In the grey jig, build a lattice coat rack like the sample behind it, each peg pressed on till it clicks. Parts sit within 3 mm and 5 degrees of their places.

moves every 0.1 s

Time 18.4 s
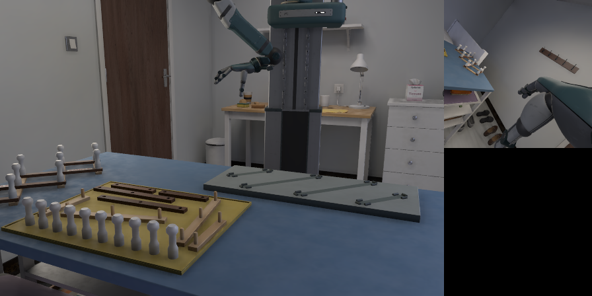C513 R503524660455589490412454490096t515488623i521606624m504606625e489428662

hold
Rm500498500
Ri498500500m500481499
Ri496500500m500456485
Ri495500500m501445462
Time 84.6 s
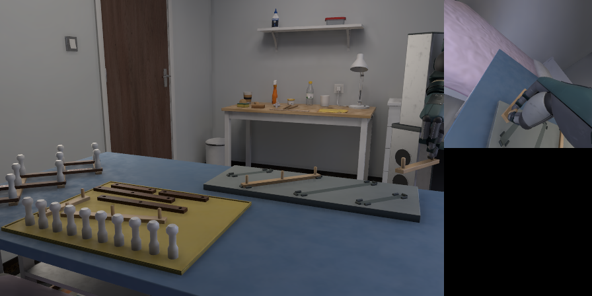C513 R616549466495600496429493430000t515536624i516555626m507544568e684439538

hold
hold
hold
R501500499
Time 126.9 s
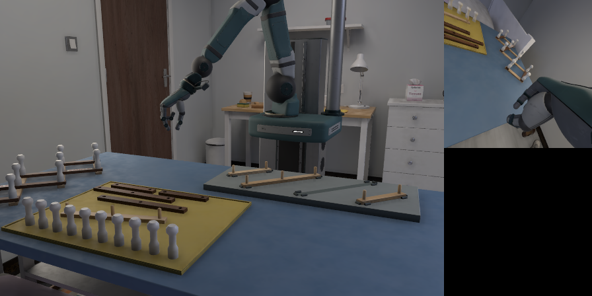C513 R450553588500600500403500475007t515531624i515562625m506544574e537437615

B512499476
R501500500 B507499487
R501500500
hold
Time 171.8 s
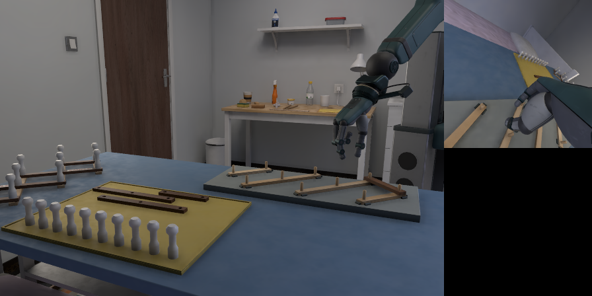C513 R572553481504600495408502461017t515525624i515569626m507544574e661450534

R457500487501498503500
R464500490501498503500
R475500494
R484500496
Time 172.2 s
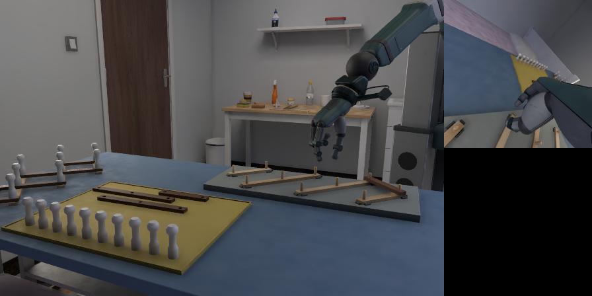C513 R558553477502600496409500459017t515525624i515569626m507544574e652458530

R492500498500500501500
hold
hold
hold
R500500500 B499500501
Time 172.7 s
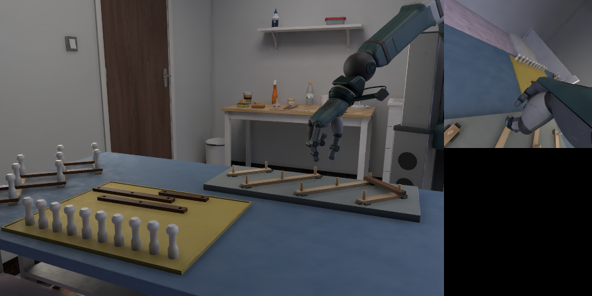C513 R557553477501600496409500459017t515525624i515569626m507544574e651460529

B495500503
B490500505
B485500508
B480500511
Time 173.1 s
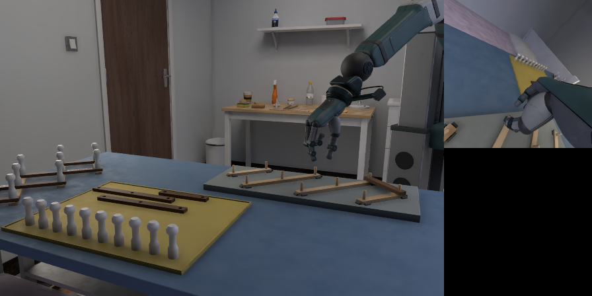C513 R555553478501600496409500458017t515525624i515569626m507544574e649460532

B474500514
B469499516
B465499519
B460499520
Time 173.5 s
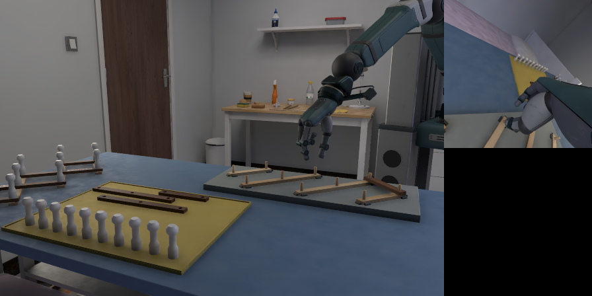C513 R551553480502600496411500454017t515525624i515569626m507544574e642460538

B455499521
R500500500 B451499523
B447499525
B444499527
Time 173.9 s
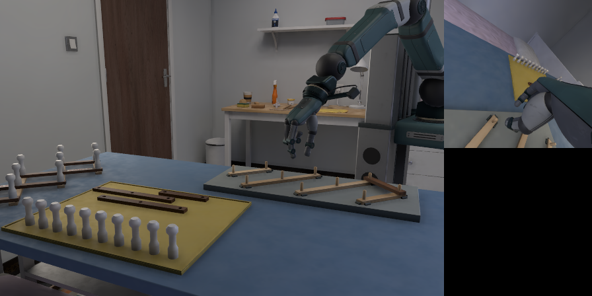C513 R543553485502600497414500448017t515525624i515569626m507544574e629460549

B440498529
B437498531
B433498531
B431498532
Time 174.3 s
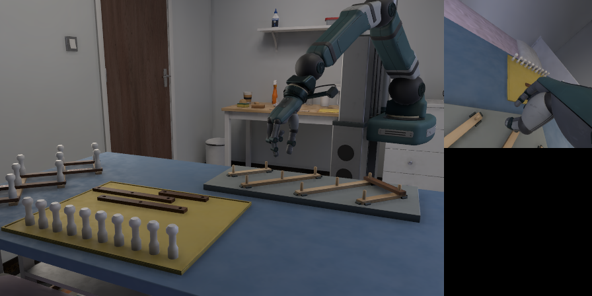C513 R532553491502600497419500441017t515525624i515569626m507544574e613460562

B429498534
B428497535
B426497536
B424497535
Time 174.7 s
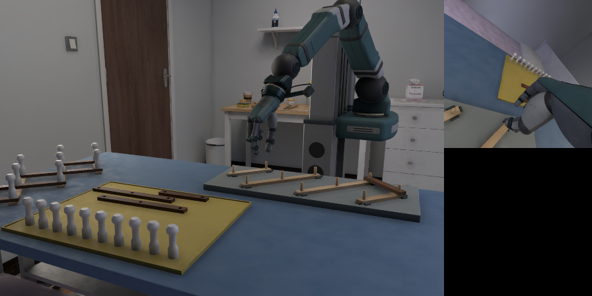C513 R519553496502600497426500433017t515525624i515569626m507544574e592460575

B423497535
B423497536
B423497536
B423497535
